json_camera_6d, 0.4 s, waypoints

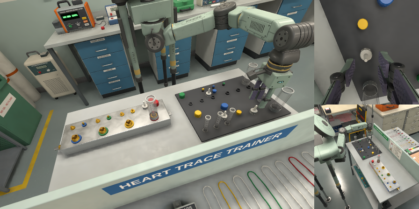R 410 -18 569, 12 70 71, 2 -71 70, 39. Base. Camera 521, -11 -69 -71
{"arm": {"position": [0.410, -0.018, 0.569], "rotation": [-0.993, 0.066, 0.097, 0.021, -0.715, 0.699], "gripper": 0.039}, "base": [0.000, 0.000, 0.000]}

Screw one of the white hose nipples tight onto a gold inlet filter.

{"arm": {"position": [0.417, 0.019, 0.605], "rotation": [-0.993, 0.066, 0.098, 0.021, -0.714, 0.699], "gripper": 0.039}, "base": [0.000, 0.000, 0.000]}
